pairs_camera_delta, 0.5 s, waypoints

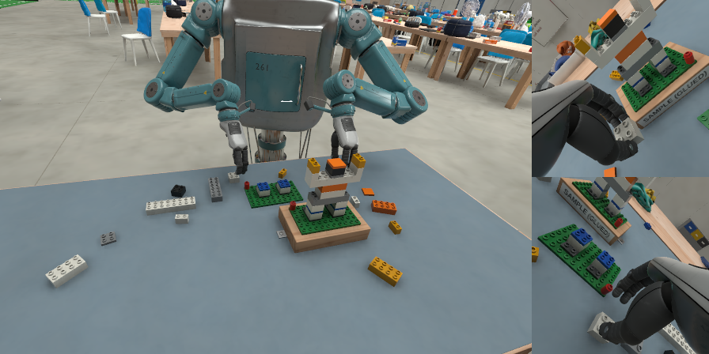R -85 -35 851, -6 82 57, 31 56 -77, 40, tips 15 18 124, 23 73 125, 6 74 125. L 207 -31 783, -6 82 57, -30 -56 77, 26, tips 14 -26 124, 23 -66 125, 7 -67 125. Base. Camera 524, 6 -82 -57

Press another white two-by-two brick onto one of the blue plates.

R: position x=-16 y=+7 z=+11 rotation rx=+0.1 ry=+0.0 rz=+0.1 grip=-1 thumb thumb_x=+0 thumb_y=+1 thumb_z=+0 index index_x=+0 index_y=+1 index_z=+0 middle middle_x=+0 middle_y=+1 middle_z=+0 | L: position x=-118 y=-8 z=+5 rotation rx=+0.2 ry=+1.5 rz=+0.9 grip=-15 thumb thumb_x=+3 thumb_y=-28 thumb_z=-10 index index_x=-2 index_y=+15 index_z=-5 middle middle_x=-1 middle_y=+15 middle_z=-6
